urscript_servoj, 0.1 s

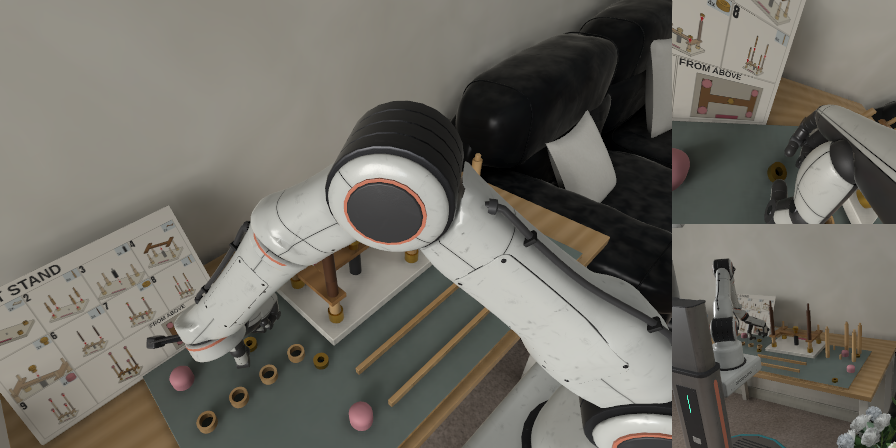R joints -32 41 102 -75 50 108, 641 215 31, 3 -3 -100, 77 -64 4, 24, tips 24 34 155, 24 99 157, 9 62 106, -14 57 93, -30 55 84. Torso joints 496. Base. Camera 84 351 781, 62 -45 -65, -65 -76 -9
servoj([-0.5645, 0.7080, 1.7793, -1.3119, 0.8719, 1.8892])
rq_move(209)
set_thumb([0.024, 0.034, 0.155])
set_index([0.024, 0.099, 0.157])
set_middle([0.009, 0.062, 0.106])
set_ring([-0.014, 0.057, 0.093])
set_little([-0.030, 0.055, 0.084])
set_torso([0.496])
set_base([0.000, 0.000, 0.0000])

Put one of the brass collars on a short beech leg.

servoj([-0.5638, 0.7397, 1.7717, -1.3324, 0.8586, 1.9244])
set_ring([-0.014, 0.057, 0.094])
set_base([0.000, 0.000, 0.0002])
